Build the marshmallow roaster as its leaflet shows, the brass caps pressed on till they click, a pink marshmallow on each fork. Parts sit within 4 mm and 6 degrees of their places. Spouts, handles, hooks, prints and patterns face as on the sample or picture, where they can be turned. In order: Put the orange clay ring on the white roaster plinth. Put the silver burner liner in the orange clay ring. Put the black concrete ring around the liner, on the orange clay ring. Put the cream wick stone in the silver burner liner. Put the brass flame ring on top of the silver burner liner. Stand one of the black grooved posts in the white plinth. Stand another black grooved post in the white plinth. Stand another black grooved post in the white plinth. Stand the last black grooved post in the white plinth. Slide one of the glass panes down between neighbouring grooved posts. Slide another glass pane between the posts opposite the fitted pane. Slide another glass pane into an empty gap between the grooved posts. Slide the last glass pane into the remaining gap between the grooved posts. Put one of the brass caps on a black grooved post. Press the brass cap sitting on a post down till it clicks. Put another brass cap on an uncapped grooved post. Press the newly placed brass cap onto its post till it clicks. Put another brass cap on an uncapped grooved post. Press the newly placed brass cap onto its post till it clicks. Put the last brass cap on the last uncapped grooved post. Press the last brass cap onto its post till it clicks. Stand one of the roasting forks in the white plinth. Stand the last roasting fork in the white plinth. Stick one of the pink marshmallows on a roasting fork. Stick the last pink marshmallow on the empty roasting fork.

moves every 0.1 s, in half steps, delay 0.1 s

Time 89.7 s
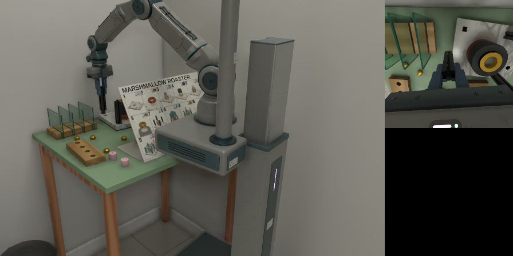C522 R398618643501600499568500573021e459519595

R489520593502528501500
R491526572502522501500
R495526540
R500526516500504500500
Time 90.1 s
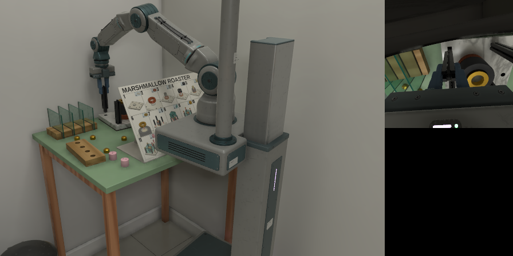C522 R396622658500600499578500562021e456529603

R499516502
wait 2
R501498498
hold
R501500498
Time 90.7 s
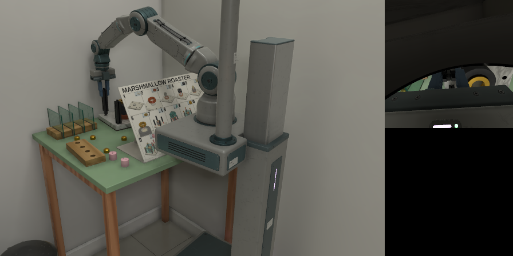C522 R396625659500600499579500562021e455532605

R500502497
R498506499
R498508499
R500512500e492506493
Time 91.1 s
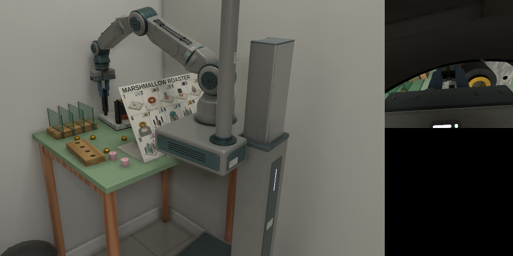C522 R396626658500600499579500562021e455532605

R500510500e492506493
R500512500e494508498
R500510500e499506502
R502510501e499506502
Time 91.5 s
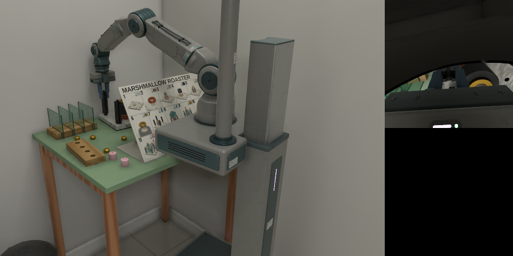C522 R396629658500600500578500562021e454533604

R501510498e499504502
R501510498e499504502
R501506498e499502502
R500504500500500500511e499504502
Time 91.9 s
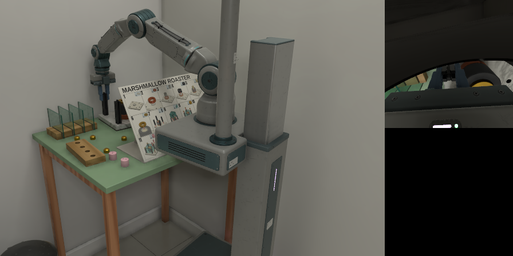C522 R396631658500600500579500562021e453534604

hold
hold
hold
hold
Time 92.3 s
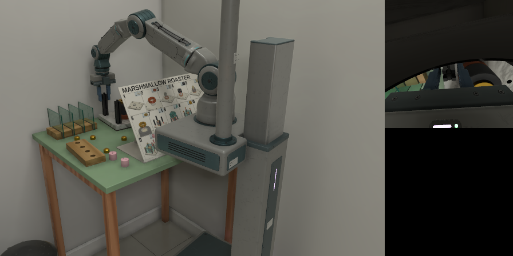C522 R396631658500600500579500562032e453535604

hold
hold
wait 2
R502486501
R502470501
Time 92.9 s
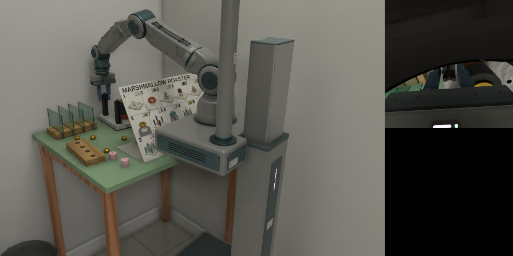C522 R396630658500600500579500562032e453534604

R500448500
R497434495500500500495
R484432473500496500500
R471444448500492500492
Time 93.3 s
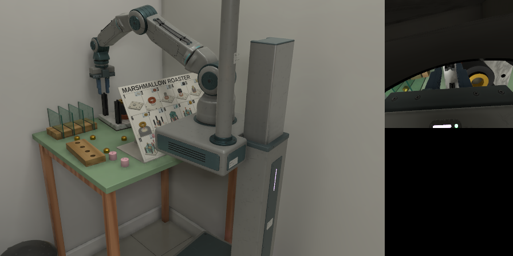C522 R395619657500600500578500562027e455529602

R456466425500490500500
R450486417500488500500
R450508414498488499500
R453522420500488500500
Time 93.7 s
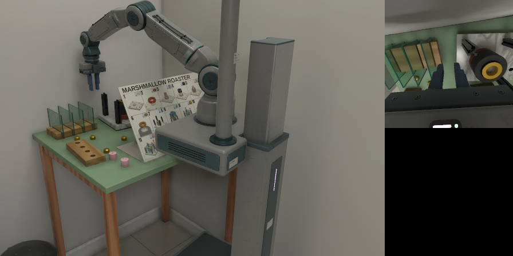C522 R386615641500600500573500568020e453526593

R464534437500492500500
R476542458500494500500
R489538480
R495530493
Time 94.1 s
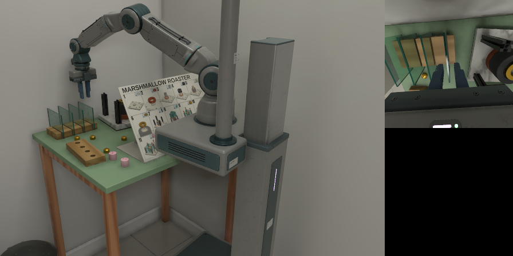C522 R380621632500600500570500572020e449529590

R500516500
hold
hold
hold
R500516500
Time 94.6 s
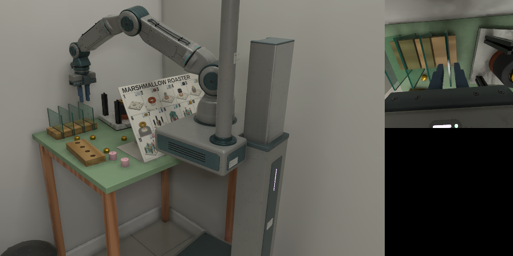C522 R380624632500600500570500572020e448530590

R500534500
R500544500500498500500
R500540500
R500528500
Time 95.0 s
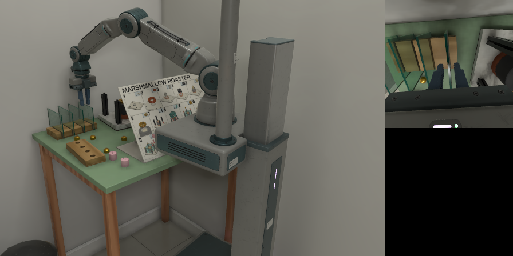C522 R380631631500600500569500572020e447534591

R500520500
hold
hold
hold
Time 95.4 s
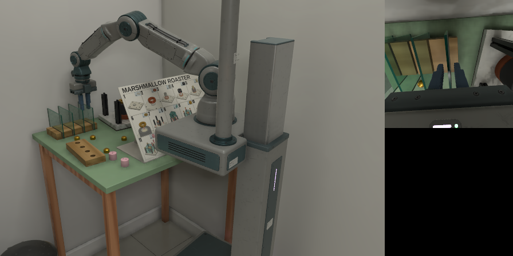C522 R380634631500600500569500572020e446535591

R500500500500500500480
R500500500
hold
hold
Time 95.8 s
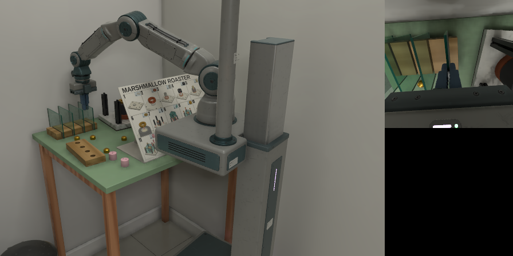C522 R380634631500600500569500572003e446535591

R500494500
R500486500
R500470500
R502454501
R504434501
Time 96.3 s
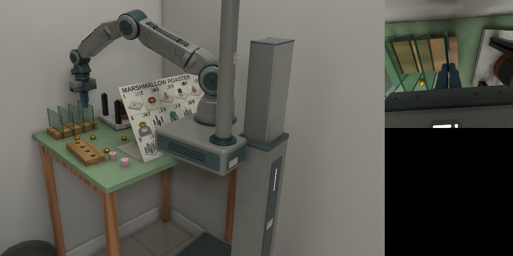C522 R380629631500600500569500572003e447533591

R509420505
R521408513500502500500
R536402523500504500500
R552404534500504500500
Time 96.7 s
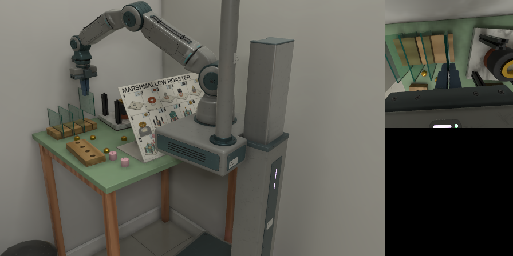C522 R384612634500600500570500571003e453523590

R564412542500504500500
R575426548500506500500
R582436552500506500500
R588448554500506500500
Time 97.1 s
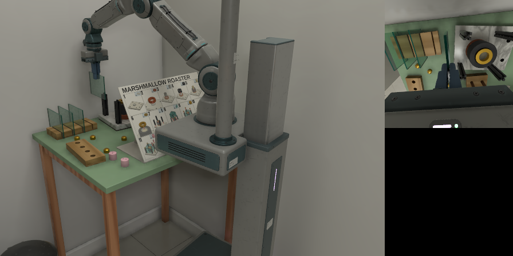C522 R396598641500600500572500569003e461514591

R592458558500506500500
R595472561500506500500
R595482561500506500500
R595494561500508500500e535480514
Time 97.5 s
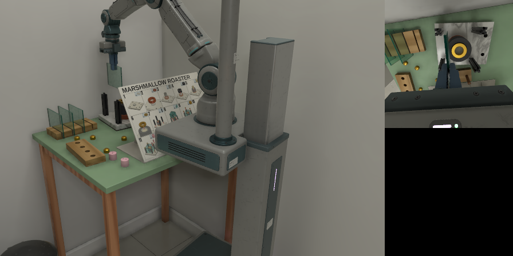C522 R417591655499600500575501566003e474505594

R595508561501508498500
R583524553501506498500
R564540539
R536542523500502500500
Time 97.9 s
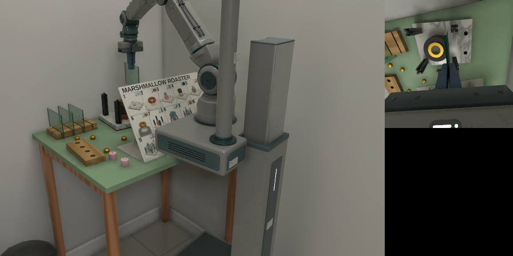C522 R433595665500600500578500563003e479503598

R513538509
R503524503
hold
hold
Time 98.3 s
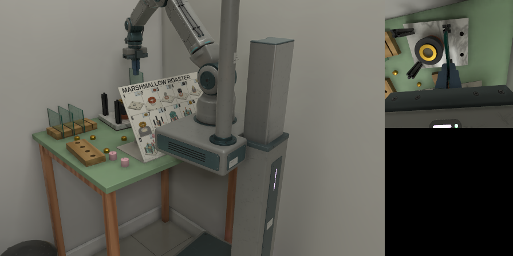C522 R435601666500600500578500562003e478505600

hold
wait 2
R500504497
R500508497500502500500
R500512497
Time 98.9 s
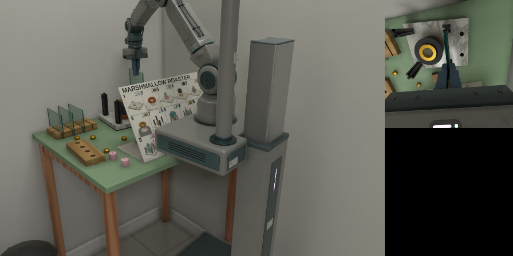C522 R435602666500600500578500562003e478505600

R500510500
R501510498
R500510500
R500506500
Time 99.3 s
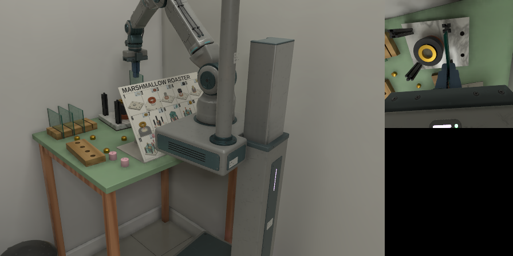C522 R435604666500600500579500562003e477505600

hold
hold
R501514498
R500532500
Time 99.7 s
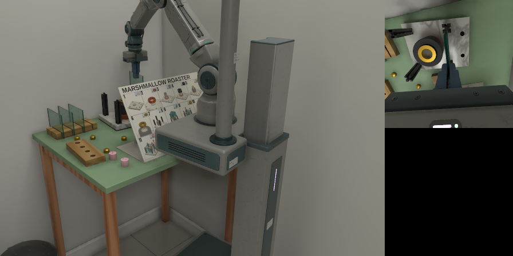C522 R435604666500600500579500562003e477506601

R500554500
R500566500498500499500
R501572498
R500570500
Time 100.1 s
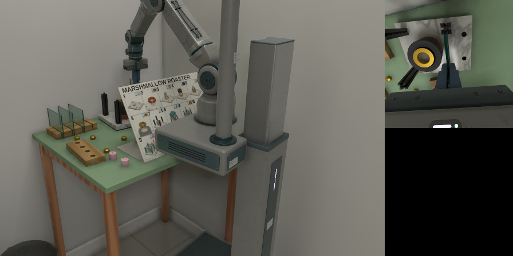C522 R435616666500600500579500562003e475509603

R500558500
R501548498
R500530500
R500520500
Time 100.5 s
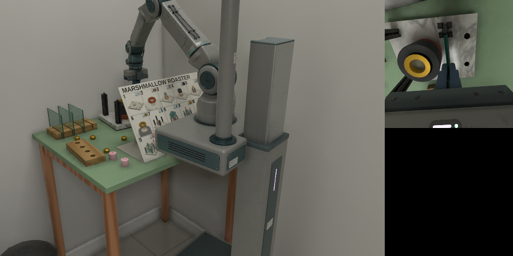C522 R435628666501600500579500562003e471515608

R500508500
R501506498499500502512
hold
hold
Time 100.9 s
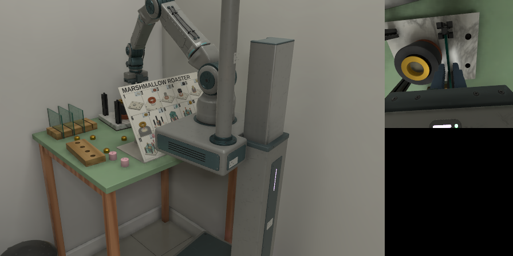C522 R435629666500600499579500562015e471516608

hold
R500500500
R500494500
R500478500
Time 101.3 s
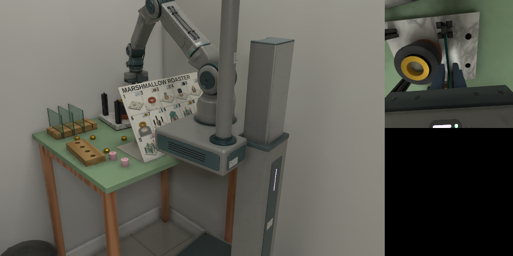C522 R435629666500600499579501562015e471516608

R494460498
R484444488
R462444473501498498500
R436454455501496498500
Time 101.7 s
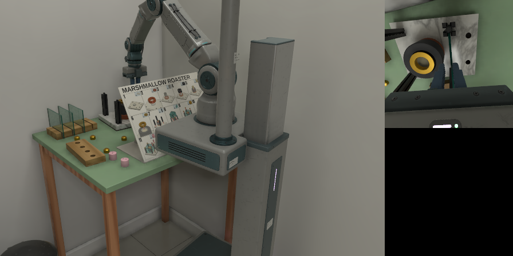C522 R432620664500600499578500562015e472512604

R415468443500494500503
R407480439500494500500
R407486436500494500500
R407492436500494500500
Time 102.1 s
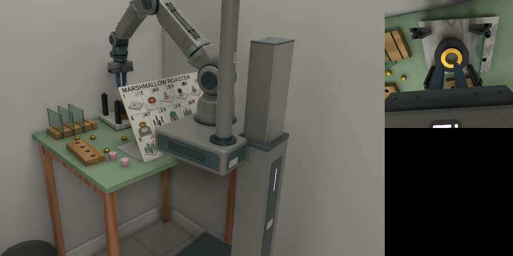C522 R417615654500600500576500565018e468512599

R406496435500494500500
R407500436500494500500
R406504435500494500500
R406508435500494500500
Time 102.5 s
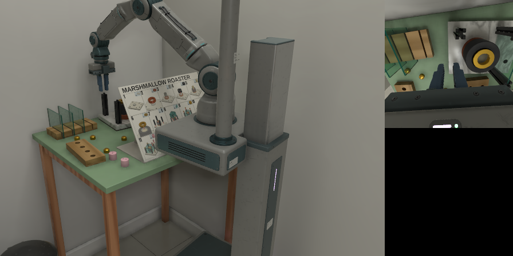C522 R398614641501600500573500568018e460516592

R407514436500494500500
R409520437500494500500
R416524444
R431530454500496503500
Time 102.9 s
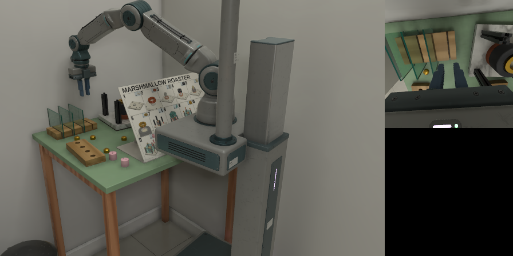C522 R377618627501600500571499571018e448528587

R455534469
R479532485
R494524495
hold
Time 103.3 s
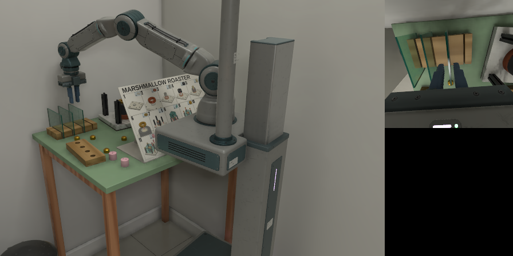C522 R371624623500600500570500572018e445534586

hold
R502500501
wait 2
R500500500
R500508500
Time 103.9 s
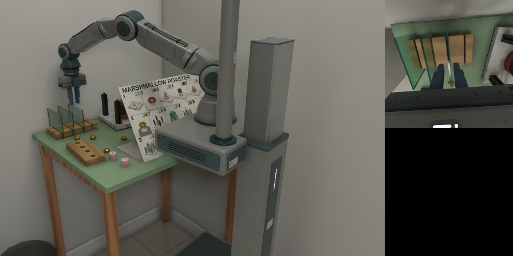C522 R371624623500600500570500572018e444535586

R500524500498498499500
R500536500
R502540501
R502534501e491518495
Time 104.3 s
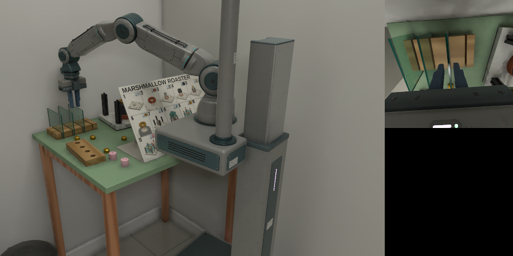C522 R371629623501600499569500572018e444537586

R500526500e492514493
R500516500
R500506500
hold
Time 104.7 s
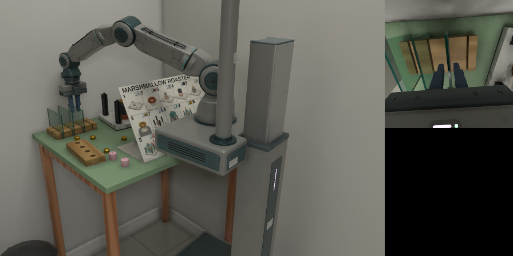C522 R371634623501600499569500572018e442540586

R500500500500500500482
R500500500
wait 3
R500492500
R500482500
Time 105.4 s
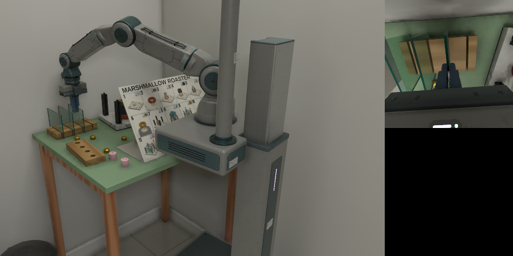C522 R371634623501600499569500572003e442540586

R500464500
R500450500
R503432503
R510420506500502500500
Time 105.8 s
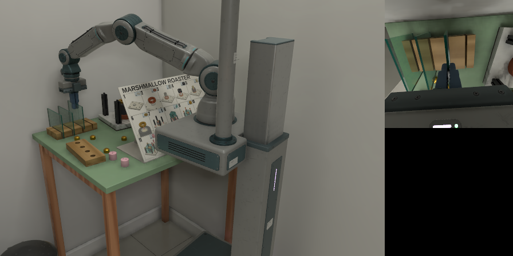C522 R371627623500600499569500572003e444535585

R525410517
R539408525500504500500
R555412534500506500500
R565422540500508500500
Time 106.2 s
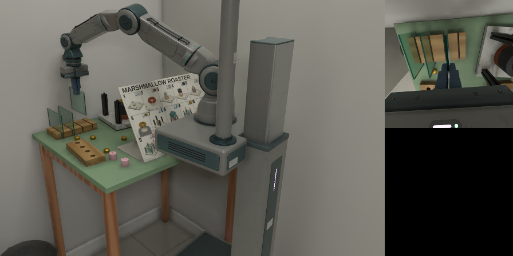C522 R377610626500600499571500571003e451524586

R576436547500508500500
R580450551500508500500
R588464554501510498500
R588476554501510498500
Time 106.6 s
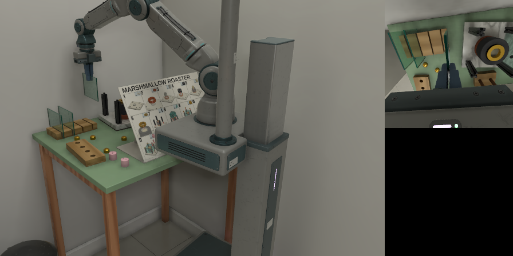C522 R392598635500600500574500567003e461512588

R577494548500508500500
R559510535498506499500
R534522519498504499500
R512524508
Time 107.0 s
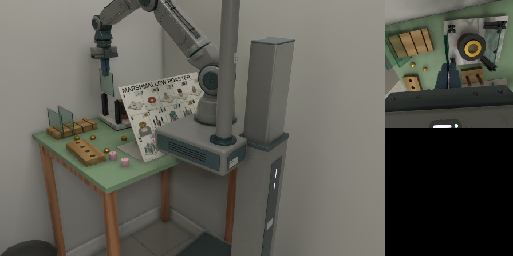C522 R406598644501600499578500563003e467508590

R500516500
R500506500
hold
hold
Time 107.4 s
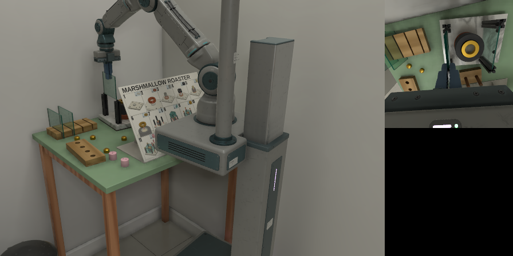C522 R407601645501600499578500562003e466509591

R501500498
R500504497
R501508496
R501510498
R501512498
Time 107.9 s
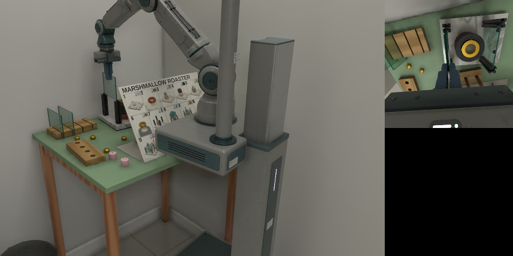C522 R407602644501600499578500562003e466509591

R502510501500502500500
R500510500
hold
hold
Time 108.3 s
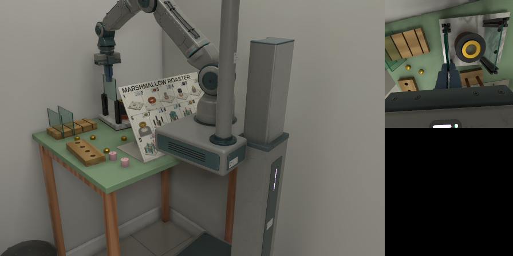C522 R407604644501600499579500562003e466510591

hold
R501514498
R500532500
R500554500
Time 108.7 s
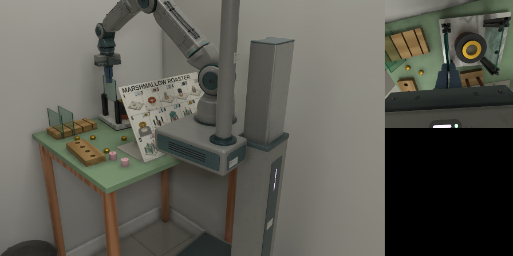C522 R407606644501600499579500562003e465510591

R500564500
R502572501
R502570501502500501500
R502560501
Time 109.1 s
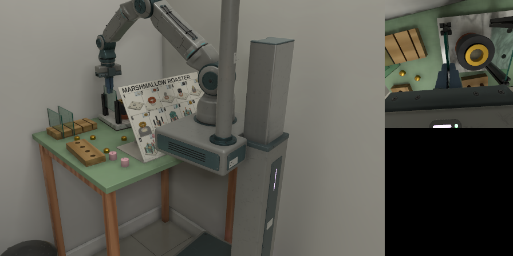C522 R407621644501600500579500562003e461516594

R500546500
R500532500
R501520498
R501510498
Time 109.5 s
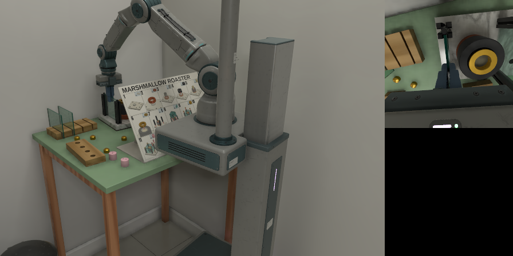C522 R407628644500600500579500562003e459519595

R500504500500500500512
R500502500
hold
hold
